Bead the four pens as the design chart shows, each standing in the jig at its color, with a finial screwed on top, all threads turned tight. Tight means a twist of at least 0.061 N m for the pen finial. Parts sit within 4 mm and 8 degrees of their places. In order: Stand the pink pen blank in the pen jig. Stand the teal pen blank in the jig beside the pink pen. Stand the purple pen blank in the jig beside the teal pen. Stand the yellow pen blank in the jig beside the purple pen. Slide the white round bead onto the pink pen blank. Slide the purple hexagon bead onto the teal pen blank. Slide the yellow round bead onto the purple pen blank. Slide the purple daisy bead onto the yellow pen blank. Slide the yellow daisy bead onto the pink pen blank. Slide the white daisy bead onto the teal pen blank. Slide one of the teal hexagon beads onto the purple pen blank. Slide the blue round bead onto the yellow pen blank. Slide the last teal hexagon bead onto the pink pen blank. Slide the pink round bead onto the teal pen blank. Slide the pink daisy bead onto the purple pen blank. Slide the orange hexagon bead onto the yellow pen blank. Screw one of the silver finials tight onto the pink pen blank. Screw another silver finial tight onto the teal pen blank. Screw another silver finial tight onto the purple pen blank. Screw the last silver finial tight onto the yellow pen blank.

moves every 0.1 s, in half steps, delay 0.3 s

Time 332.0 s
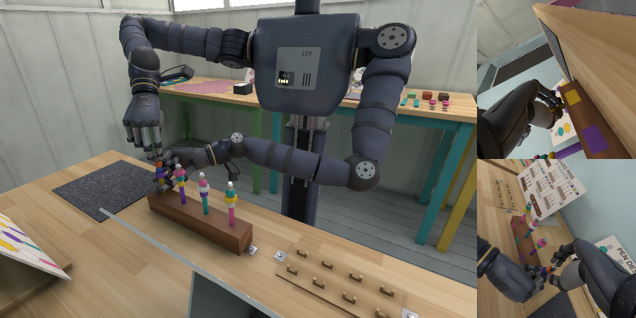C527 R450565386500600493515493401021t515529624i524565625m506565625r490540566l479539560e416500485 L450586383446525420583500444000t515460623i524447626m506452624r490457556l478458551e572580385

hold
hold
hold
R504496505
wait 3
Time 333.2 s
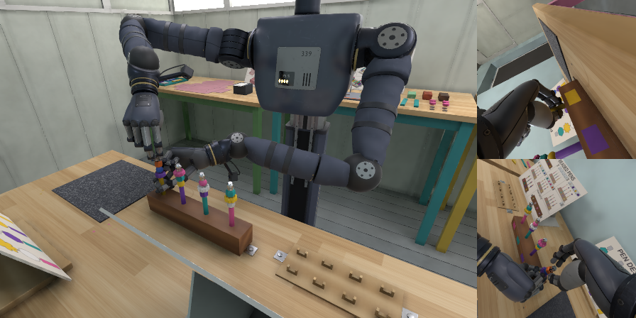C527 R450564386500600493516493402019t515530624i524564625m506564625r490540566l479539560e416500486 L450586383446525420583501444000t515460623i524447626m506452624r490457556l478458551e572580385

Rt500504500i500495500m500495500
Rt501500500i500495500m500501500
R502498503498504501500i500495500m500501500
R502498503500524500500t500504499i499499500m500497499
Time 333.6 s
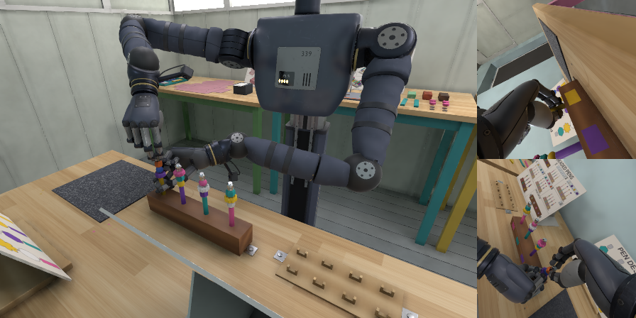C527 R450565386501600493514493401008t515535625i524558625m506559625r490540566l479539560e416500486 L450586383446525420583501444000t515460623i524447626m506452624r490457556l478458551e572580385

R504498505500548497500t500510497i499498498m500494498r500500498l500500498
R504500505502570496500t501510497r500500497l501500497e495520474
R502498503501586494500t501510497i499496498m499494498r500500497e496526451
R504498502501596494500t501510497i498494498m499493497r500500497l501501497
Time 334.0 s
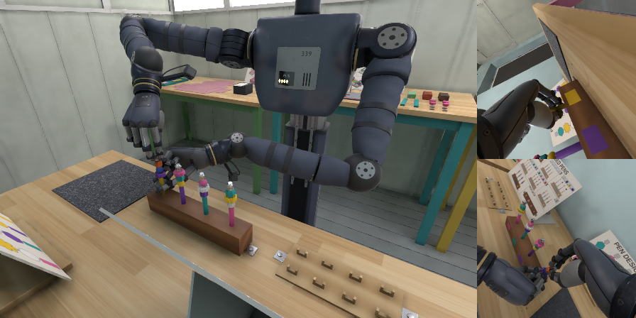C527 R450565386501600493501493400006t515536625i524556626m506559626r490540566l479539560e416500485 L450586383446525420583501444000t515460623i524446626m506452624r490457556l478458551e572580385

R504498502501600494500t501511497m499492497r500500497
R504498502501602494500t501512496i498493498m500493497r500500497l500500498e520478396
R502498503501602494500r500500497l500500498e530470396
R502498503501602494500l500500498
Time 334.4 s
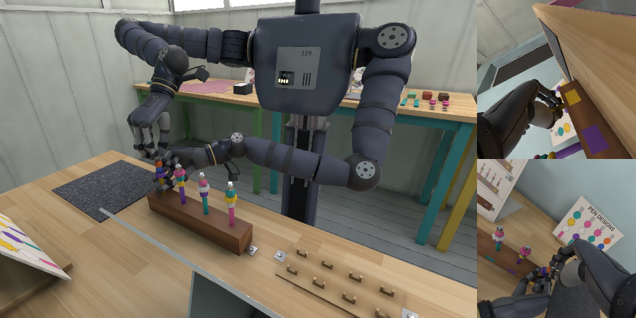C527 R451565386501600494439496421004t515538624i524556625m506558626r490540562l479540556e416503475 L450586383446525420583500444000t515460623i525446626m506452624r490457556l478458551e572580385

R504498502502602493500r500501497l500501498e539484409
R504498505502602493500e546464421
R504498505502602493500e550456433
R504498505502602493500t500511496r499501499l500501498e545462447
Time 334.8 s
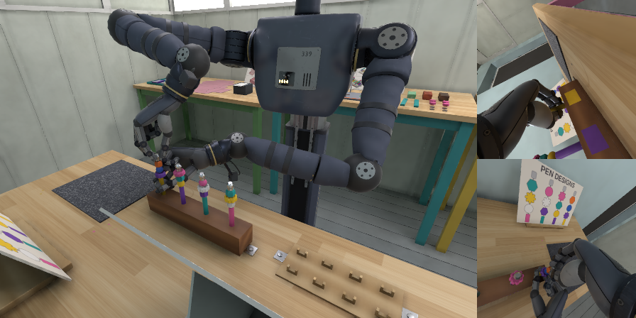C527 R451565385501600493401500487004t515538624i524556626m506558626r491540559l479540553e422499453 L450586383446525420583501444000t515460623i525446626m506452624r490457556l478458551e571581385

R504498505502600493500e533482461
R504498505501600494500
R504498505500602493500r500502499
R504498505500602490500
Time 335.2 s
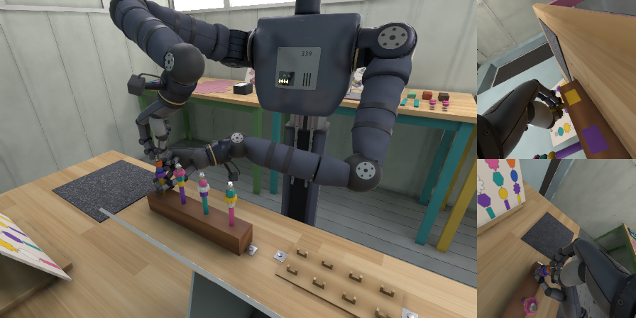C527 R451565385501600494421505561004t515538624i524556626m506558626r490541557l478541551e432490438 L450586383446526420583501444000t515460623i524447626m506452624r490457556l478458551e571580385

R504498505501602492500e489520506
R504498505500600493500
R504498505500600493500
R504498505498602491500e471510541
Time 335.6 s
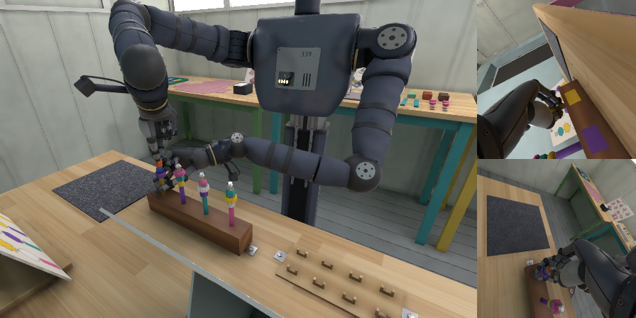C527 R451565385501600494477506597004t515538624i524556626m506557625r490543556l478542551e433494434 L450586383446526420583501444000t515460623i524447626m506452624r490457556l478458551e572581385

R502498506497602492500e463514555
R502498506498602494500
R501498504500602493500
R502496503498602491500
